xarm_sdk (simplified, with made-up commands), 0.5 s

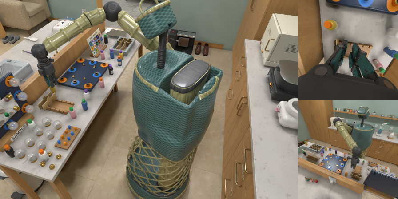R 653 332 143, 0 0 -100, -97 -24 0, 16. Base. Camera -458 755 1015, 43 -57 -70, -78 -63 2
arm.set_servo_cartesian([652.8, 332.2, 143.2, 179.9, 0.1, -76.3])
arm.set_gripper_position(121)
base.move(0.0, 0.0, 0.0)

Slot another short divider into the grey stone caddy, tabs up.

arm.set_servo_cartesian([636.4, 411.9, 118.3, 180.1, 0.4, -68.3])
